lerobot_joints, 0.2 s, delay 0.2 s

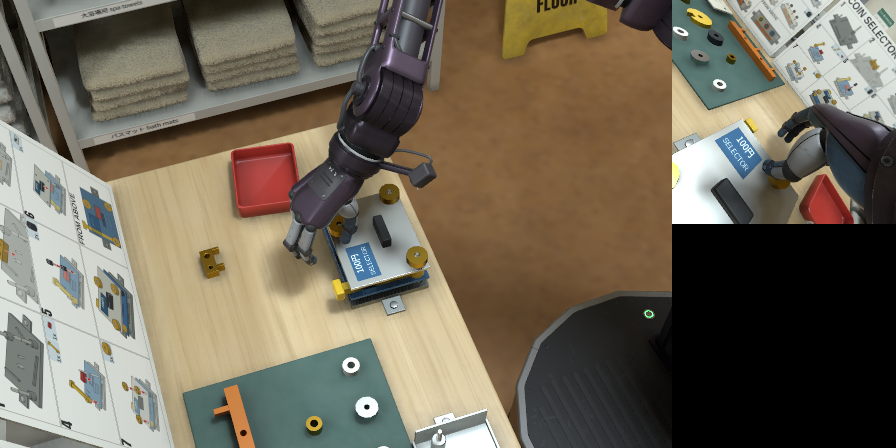R joints 111 42 -118 103 70 -48 58, 565 -119 912, 1 1 -100, 97 25 1, 37, tips 17 15 104, 20 65 105, 5 65 105, -9 34 55, -18 33 50. Torso joints 569. Base. Camera 766 552 1923, -18 -56 -81, -94 34 -3
{"j1.pos": 110.8, "j2.pos": 41.7, "j3.pos": -117.8, "j4.pos": 103.0, "j5.pos": 69.9, "j6.pos": -48.3, "j7.pos": 57.9, "grip.pos": 46, "thumb_x.pos": 17.5, "thumb_y.pos": 15.5, "thumb_z.pos": 104.0, "index_x.pos": 19.5, "index_y.pos": 64.8, "index_z.pos": 105.1, "middle_x.pos": 5.2, "middle_y.pos": 64.7, "middle_z.pos": 104.8, "ring_x.pos": -8.5, "ring_y.pos": 34.0, "ring_z.pos": 55.4, "little_x.pos": -18.3, "little_y.pos": 32.6, "little_z.pos": 50.0, "t1.pos": 569.1, "forward.pos": 0.0, "left.pos": 0.0, "turn_left.pos": 0.0}

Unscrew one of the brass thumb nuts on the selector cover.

{"j1.pos": 111.1, "j2.pos": 44.6, "j3.pos": -118.6, "j4.pos": 102.6, "j5.pos": 71.1, "j6.pos": -47.1, "j7.pos": 54.1, "grip.pos": 52, "thumb_x.pos": 9.0, "thumb_y.pos": 10.5, "thumb_z.pos": 104.2, "index_x.pos": 19.5, "index_y.pos": 65.0, "index_z.pos": 105.1, "middle_x.pos": 5.2, "middle_y.pos": 64.9, "middle_z.pos": 104.8, "ring_x.pos": -8.6, "ring_y.pos": 34.3, "ring_z.pos": 54.8, "little_x.pos": -18.0, "little_y.pos": 32.7, "little_z.pos": 50.7, "t1.pos": 570.0, "forward.pos": 0.0, "left.pos": -0.1, "turn_left.pos": 0.0}
